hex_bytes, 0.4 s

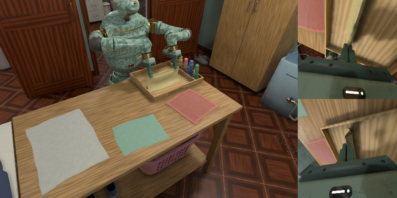R 14 687 1062, 18 94 -29, -50 34 80, 2. L 191 685 1170, 19 94 -29, -51 35 79, 2. Base. Camera 795, 0 64 77, 100 0 0

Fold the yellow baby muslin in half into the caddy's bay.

8029808808758027FFFFF7FB97487A88E801801FFF800800800
